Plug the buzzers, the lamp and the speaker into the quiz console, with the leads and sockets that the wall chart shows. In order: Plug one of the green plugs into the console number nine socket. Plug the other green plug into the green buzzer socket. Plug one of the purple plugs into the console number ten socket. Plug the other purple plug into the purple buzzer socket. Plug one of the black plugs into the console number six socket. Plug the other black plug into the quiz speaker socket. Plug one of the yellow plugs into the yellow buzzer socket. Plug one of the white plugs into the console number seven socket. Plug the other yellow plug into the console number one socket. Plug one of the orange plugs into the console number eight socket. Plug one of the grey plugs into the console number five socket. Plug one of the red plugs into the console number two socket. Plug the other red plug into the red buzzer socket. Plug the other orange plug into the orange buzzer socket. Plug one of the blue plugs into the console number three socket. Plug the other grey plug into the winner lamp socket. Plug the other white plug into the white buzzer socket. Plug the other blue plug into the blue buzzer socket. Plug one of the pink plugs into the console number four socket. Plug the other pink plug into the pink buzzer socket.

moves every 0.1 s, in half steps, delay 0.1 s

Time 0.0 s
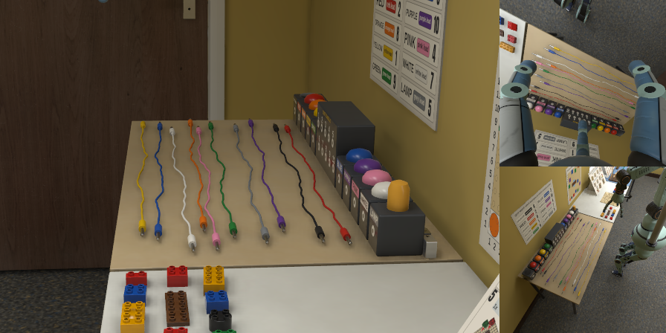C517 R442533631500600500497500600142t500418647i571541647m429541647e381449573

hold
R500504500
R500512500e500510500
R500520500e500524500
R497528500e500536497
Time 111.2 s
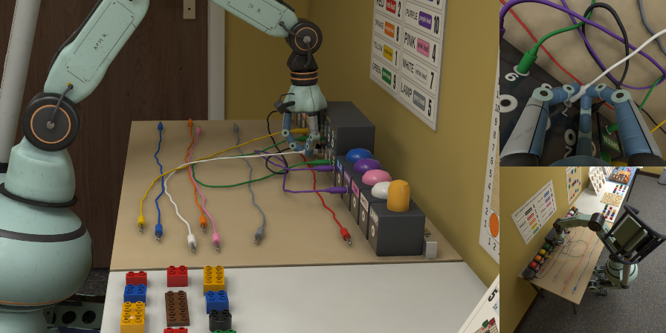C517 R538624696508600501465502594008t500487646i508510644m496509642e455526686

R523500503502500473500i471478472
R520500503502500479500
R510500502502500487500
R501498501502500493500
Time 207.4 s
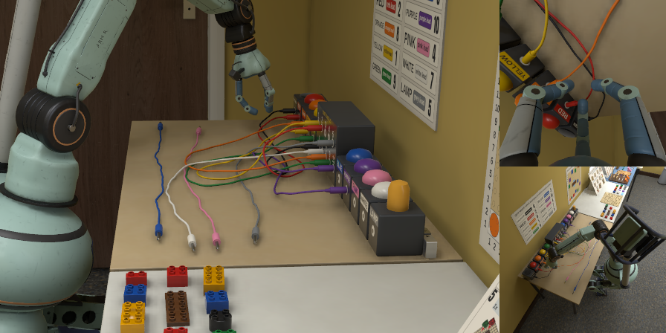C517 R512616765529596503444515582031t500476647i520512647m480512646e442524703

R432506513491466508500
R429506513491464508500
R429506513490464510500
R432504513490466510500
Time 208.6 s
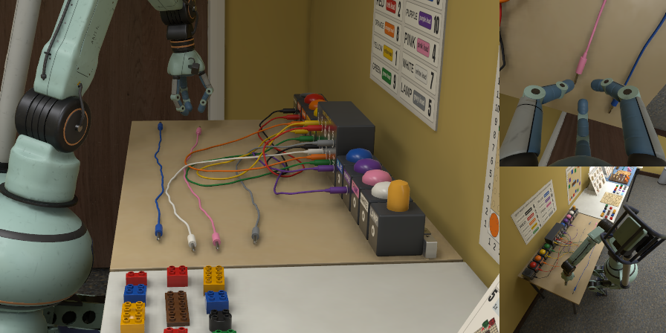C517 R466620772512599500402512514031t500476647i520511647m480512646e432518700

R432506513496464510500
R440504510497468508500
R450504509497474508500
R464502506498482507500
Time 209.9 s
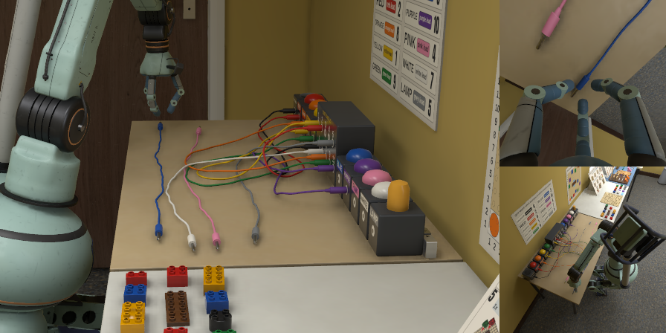C517 R448621775504600499402503481031t500476647i520511647m480512646e429518701

R492532497
R493536498501498501500
R494536500
R497530500
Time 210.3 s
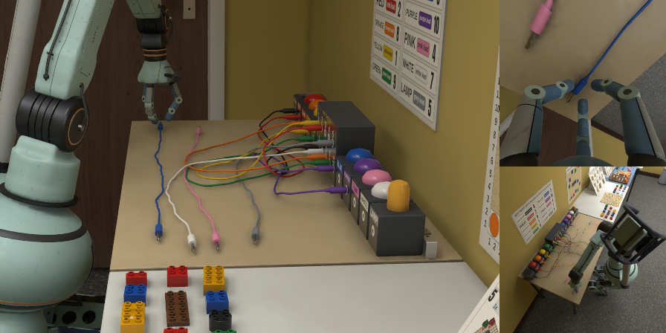C517 R447627775503600500402503481031t500476647i520511647m480512646e430519703

R499522499
R500512500
R500508500
Rm500500501
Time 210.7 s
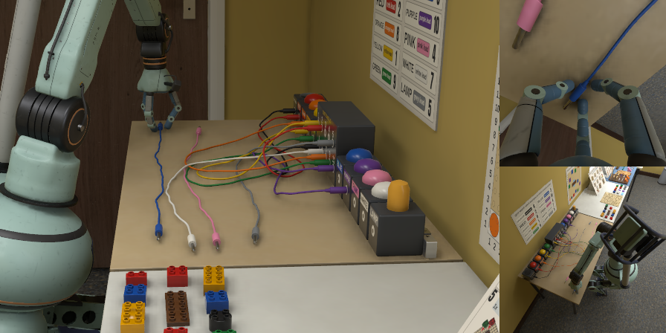C517 R446632775503600500402503480031t500476647i520511646m480512646e431520705

Ri500501501
hold
Rt500505500i496499501m503498501
hold
Rt500505500i496498500
R501508501t500505500i495498500m504498500
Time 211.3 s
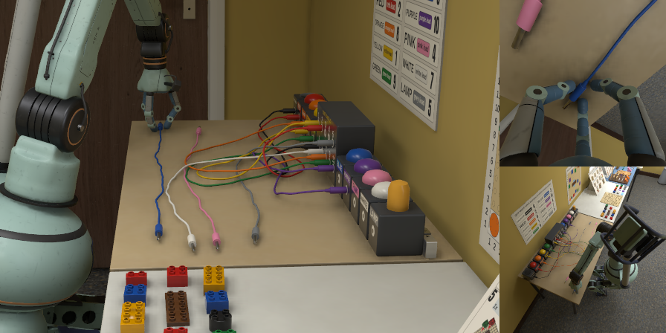C517 R446631775503600500402503480026t500480647i519511647m481511646e431520705

Rt500505500i496498500m504498500
Rt500505500i496498500
Rt500499500i496498501m501499501
Rt500511494i487492493m512492493
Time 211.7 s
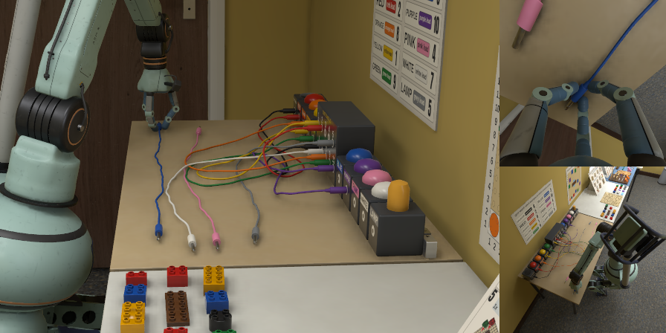C517 R446632775503600500402503480019t500484647i515509646m485509646e431520705

Rt500522487i475485482m526484482
Rt500531479i467480470m533480471
Ri470480472m526482477
Rt500530480i473479475m520481481
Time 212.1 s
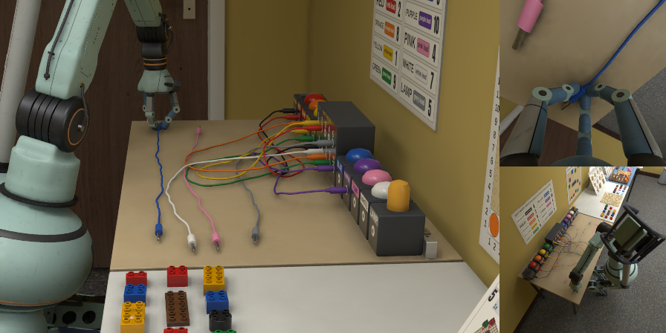C517 R446632775503600500402503480007t500486645i508508644m496508642e431520705

Rt500528481m519480481
Rt500528482i474478475m518480481
hold
R500502500m518479481
R510494496
R524482493500502500500t500529481i475477475m517479482
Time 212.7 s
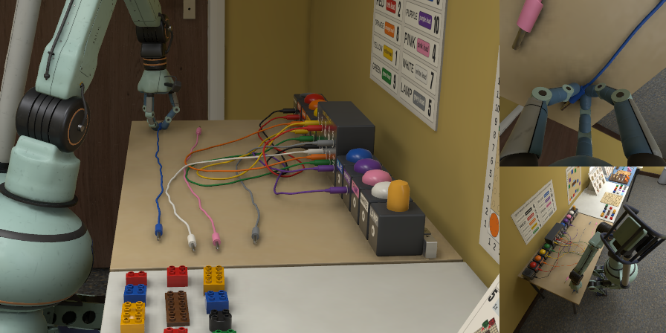C517 R446632775503600500402503480007t500486645i508508644m496508642e431520705

R541464491500510500500t500527483i474482477m521483480
R555452486500520500500t500522488i480485484m515486487
R568442482500528500500t500521489i481486485
R574436479501532501500m514486488
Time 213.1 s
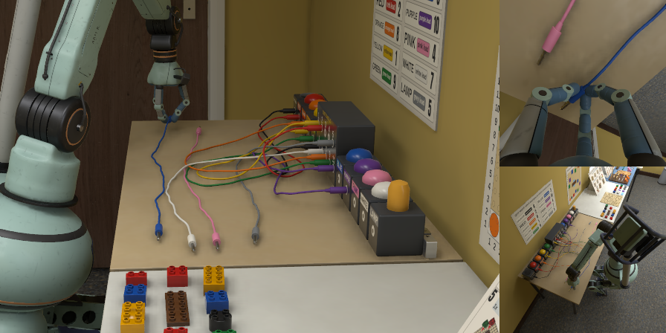C517 R455625773503600500401503488007t500486645i508508644m496508642e431519701

R577438473501532501500t500523487i479484483m516485486
R577442462500534500500t500525484i476483479m519484482
R573454446499534501500t500528482i473481476m522482479
R567466434499534501500t500529481i472480474m523481477
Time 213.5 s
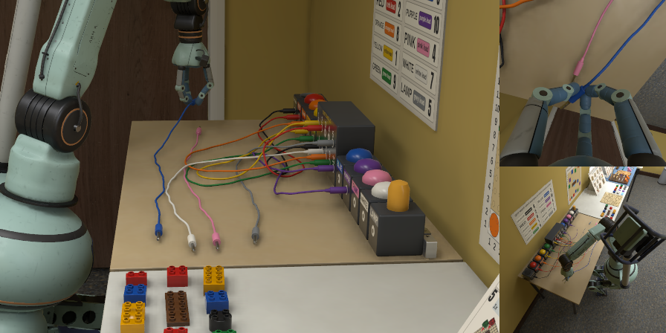C517 R471612767502600500401502512007t500486646i508508644m496508642e432517696

R561476422500534500500
R556486416500534500500
R553490411500534500500
R552490409497534500500
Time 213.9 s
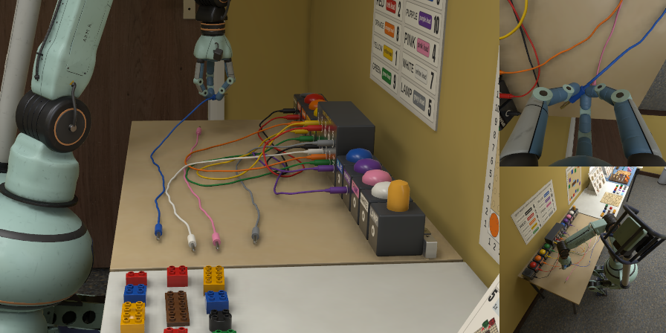C517 R485606751500600501407500537007t500486646i507508644m496508642e430515689

R550490411497532500500
R551492412499532501500
R551492412499534501500
R553492411497534500500
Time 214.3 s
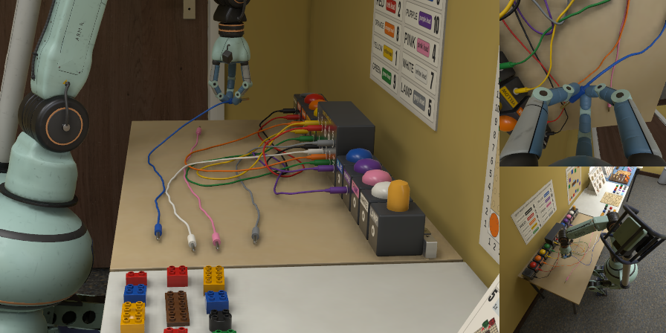C517 R496604731499600501419499559007t500486646i507508643m496508642e428514685

R553492411497534500500
R551492412497534500500
R554496412497534500500
R558502416497534500500
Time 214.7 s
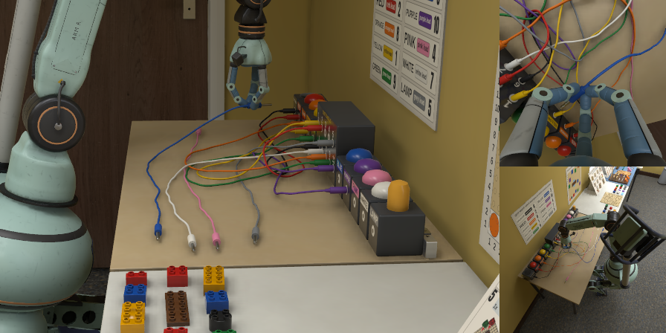C517 R507602712499600500437499578007t500486646i507508643m496508642e430514684

R568514424499532501500
R571526435499532501500
R569534451497528500500
R559534466499522499500
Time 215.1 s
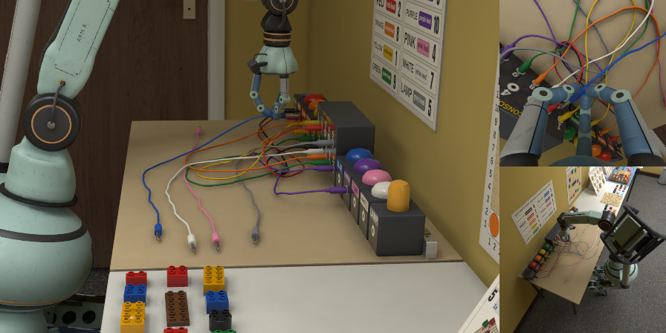C517 R521605695497600501458498591007t500486646i507508643m496508642e440518684

R541526480499512499500
R527518488t500526483i475481477m521482479
Rt500521487i481485484m515486486
R503502500t500521488i482485485m515486487
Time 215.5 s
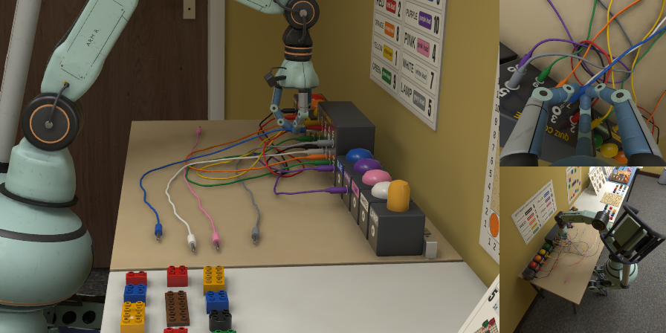C517 R531610690497600500468499595007t500486646i507508643m496508642e450523684

hold
R500500500i481485485
hold
R506502500500500494500
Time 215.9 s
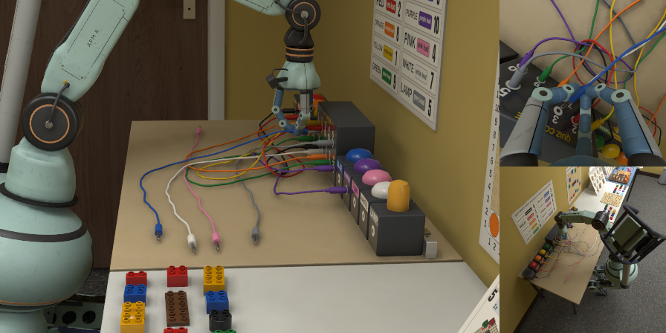C517 R531611690498600500468499595007t500486646i508508644m496508642e450523684

R511506500500498492500
R514504500500498494500
R516502502
hold
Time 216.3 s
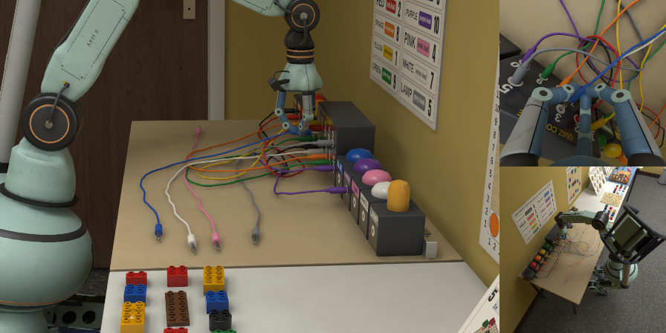C517 R533611690501600500467500594007t500486646i508508644m496508642e450523684

R504500502
hold
hold
R508500500
R514500500
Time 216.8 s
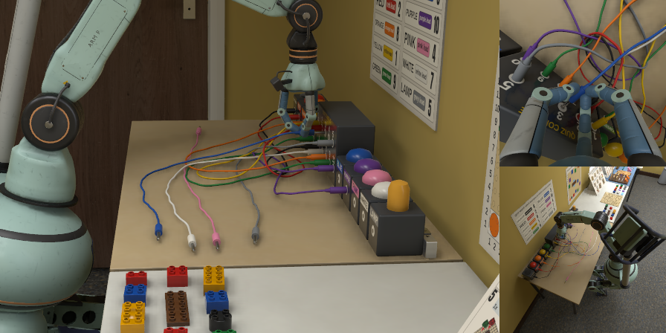C517 R535612690502600500467500594007t500486646i508508644m496508642e451524684

R518500502
R520500500500500497500t500522487i479483482m516485485
R520500500500500489500t500525485i476482479m519483482
R516500502503500480500t500527482i473480475m522481478
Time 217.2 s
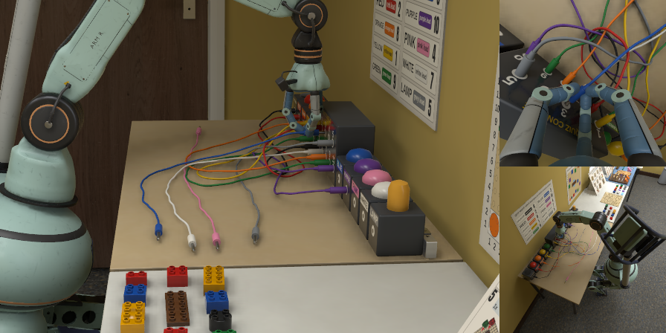C517 R538612690502600500467501594007t500486646i508509644m496508642e454525684

R518498502503500475500t500528481i471479472m522480477
R521498502503500472500
R520500503502500473500i472479473
R518498502502500479500t500529481i471479473m522480477
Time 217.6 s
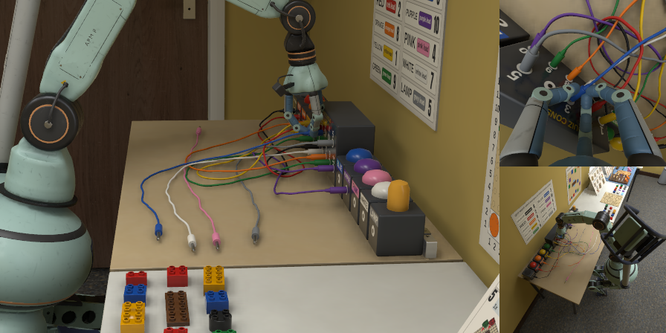C517 R540612690518598502467504594007t500487646i508509644m498509642e448522684

R510498502500500486500
R500498500
R500498500500500497500
hold
